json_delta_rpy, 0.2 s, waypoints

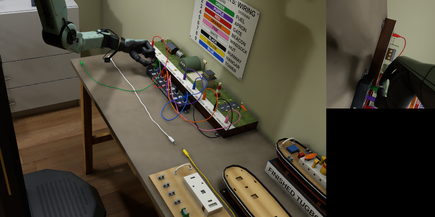R 596 164 59, 50 -78 -38, 85 52 4, 0, tips 21 42 128, 25 68 130, 8 54 76, -13 52 67. Base. Camera -92 -1141 916, 41 69 -60, 89 -44 10

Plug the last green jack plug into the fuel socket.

{"arm": {"position": {"x": -12.8, "y": 14.9, "z": 22.3}, "rotation": {"roll": 4.5, "pitch": 2.8, "yaw": -0.4}, "grip": 0.08, "thumb": {"thumb_x": 1.0, "thumb_y": -8.0, "thumb_z": 1.0}, "index": {"index_x": -1.0, "index_y": 9.0, "index_z": 0.0}, "middle": {"middle_x": 0.0, "middle_y": -1.0, "middle_z": 7.0}, "ring": {"ring_x": 0.0, "ring_y": -1.0, "ring_z": 6.0}}, "base": {"forward": 0.1, "left": 0.0, "turn_left": 0.0}}
